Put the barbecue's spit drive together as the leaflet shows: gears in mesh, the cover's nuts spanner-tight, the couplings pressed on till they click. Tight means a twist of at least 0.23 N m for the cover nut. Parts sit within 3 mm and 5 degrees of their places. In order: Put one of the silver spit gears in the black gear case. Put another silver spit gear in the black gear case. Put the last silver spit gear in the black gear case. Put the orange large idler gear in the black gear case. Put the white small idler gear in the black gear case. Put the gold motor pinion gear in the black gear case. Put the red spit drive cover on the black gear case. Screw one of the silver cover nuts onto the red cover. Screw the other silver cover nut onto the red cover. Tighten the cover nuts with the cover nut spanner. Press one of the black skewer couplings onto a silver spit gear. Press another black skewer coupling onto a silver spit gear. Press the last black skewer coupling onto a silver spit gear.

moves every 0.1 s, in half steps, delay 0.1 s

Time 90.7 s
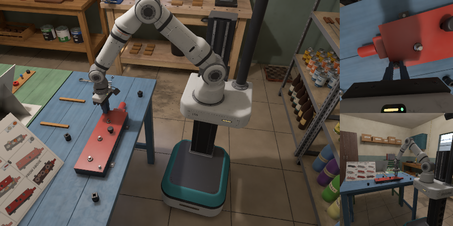C544 R421713476500600500449500414016e481584481

R499502502502618501500
R499502502500620500500
R499502502502620501500
R499502502502620501500
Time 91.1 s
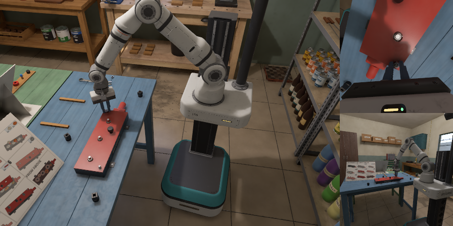C544 R421713476500600500402500478016e481584481

R499502502502618501500
R499502502500618500500
R499502502500620500500
R499502502503620499500
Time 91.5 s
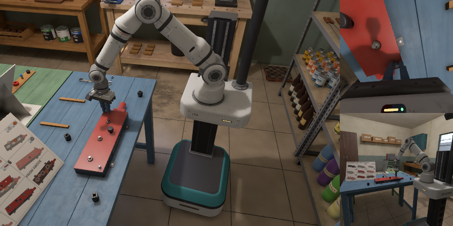C544 R421713476500600500417500556016e481584481

R499502502503612499500
R499502502500574500500
hold
hold
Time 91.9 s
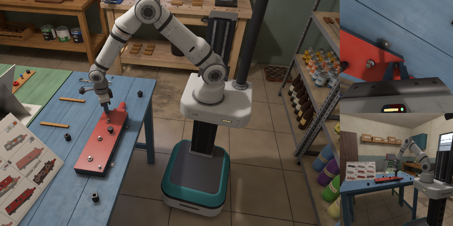C544 R421713476500600500466500594016e481584481

hold
R500500500
hold
hold
hold
R500500500500500500511
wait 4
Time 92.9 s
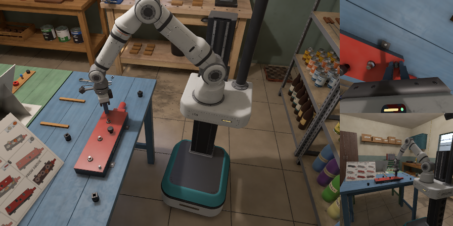C544 R421713476500600500467500594023e481584481

hold
R500500500500484500500
R499500502500442500500
R499502502500404500500
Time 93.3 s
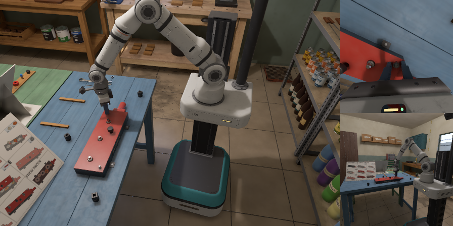C544 R421713476500600500452500588027e481584481

R500502500500386500500
R500500500500384500500
R500500500500384500500
R500500500498384499500
